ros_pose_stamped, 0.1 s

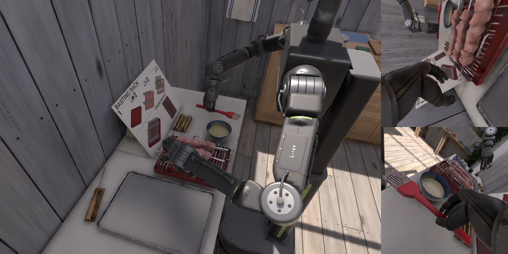R 384 -130 84, -5 0 -100, -3 100 0, 13, tips 13 25 104, 17 51 105, 3 50 105, -11 49 102, -23 46 92. L 474 296 163, 70 0 -71, 0 100 0, 38, tips 13 -14 105, 20 -65 105, 6 -65 105, -8 -34 55, -18 -33 50. Base. Camera 207 840 858, 21 -70 -68, -95 -30 1
right_pose: {position: {x: 0.3843, y: -0.1299, z: 0.0837}, orientation: {x: 0.016, y: -1.000, z: 0.000, w: 0.026}}
right_gripper: {position: 0.0130}
right_thumb: {thumb_x: 0.0129, thumb_y: 0.0249, thumb_z: 0.1043}
right_index: {index_x: 0.0171, index_y: 0.0508, index_z: 0.1054}
right_middle: {middle_x: 0.0029, middle_y: 0.0501, middle_z: 0.1048}
right_ring: {ring_x: -0.0110, ring_y: 0.0490, ring_z: 0.1020}
right_little: {little_x: -0.0229, little_y: 0.0463, little_z: 0.0920}
left_pose: {position: {x: 0.4740, y: 0.2957, z: 0.1629}, orientation: {x: -0.001, y: 0.926, z: 0.001, w: 0.378}}
left_gripper: {position: 0.0381}
left_thumb: {thumb_x: 0.0130, thumb_y: -0.0140, thumb_z: 0.1046}
left_index: {index_x: 0.0200, index_y: -0.0646, index_z: 0.1051}
left_middle: {middle_x: 0.0056, middle_y: -0.0648, middle_z: 0.1051}
left_ring: {ring_x: -0.0082, ring_y: -0.0342, ring_z: 0.0552}
left_little: {little_x: -0.0183, little_y: -0.0328, little_z: 0.0500}
base: {forward: 0.0000, left: 0.0000, turn_left: 0.000}

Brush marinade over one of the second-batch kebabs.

right_pose: {position: {x: 0.3843, y: -0.1283, z: 0.0856}, orientation: {x: 0.018, y: -1.000, z: -0.001, w: 0.020}}
right_gripper: {position: 0.0002}
right_thumb: {thumb_x: 0.0124, thumb_y: 0.0409, thumb_z: 0.0993}
right_index: {index_x: 0.0168, index_y: 0.0419, index_z: 0.1026}
right_middle: {middle_x: 0.0032, middle_y: 0.0455, middle_z: 0.1029}
right_ring: {ring_x: -0.0107, ring_y: 0.0473, ring_z: 0.1015}
right_little: {little_x: -0.0229, little_y: 0.0462, little_z: 0.0920}
left_pose: {position: {x: 0.4727, y: 0.2995, z: 0.1635}, orientation: {x: 0.000, y: 0.926, z: 0.001, w: 0.378}}
left_gripper: {position: 0.0380}
left_thumb: {thumb_x: 0.0131, thumb_y: -0.0145, thumb_z: 0.1046}
left_index: {index_x: 0.0200, index_y: -0.0645, index_z: 0.1051}
left_middle: {middle_x: 0.0056, middle_y: -0.0653, middle_z: 0.1051}
left_ring: {ring_x: -0.0083, ring_y: -0.0342, ring_z: 0.0553}
left_little: {little_x: -0.0179, little_y: -0.0328, little_z: 0.0493}
base: {forward: 0.0001, left: -0.0001, turn_left: 0.000}
